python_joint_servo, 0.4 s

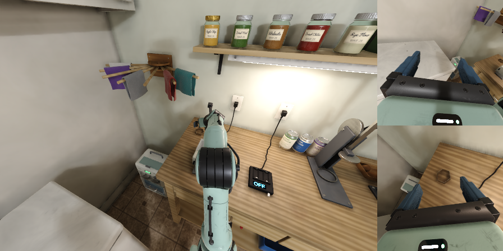R joints 102 -9 25 95 41 33 136, 149 -690 149, 40 -59 -70, -84 -55 -2, 94. L joints -5 -53 -13 125 37 47 112, 202 237 296, 82 -52 -25, -52 -85 5, 94. Torso joints 250. Camera -10 -79 642, 30 -72 -63, -92 -39 0
right.servo_j([1.772, -0.154, 0.430, 1.661, 0.718, 0.568, 2.381])
right.gripper.move(0.094)
left.servo_j([-0.082, -0.917, -0.235, 2.188, 0.647, 0.820, 1.958])
left.gripper.move(0.094)
torso.move(0.250)

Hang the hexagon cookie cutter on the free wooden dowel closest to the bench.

right.servo_j([1.655, 0.128, 0.515, 1.551, 0.370, 0.287, 2.628])
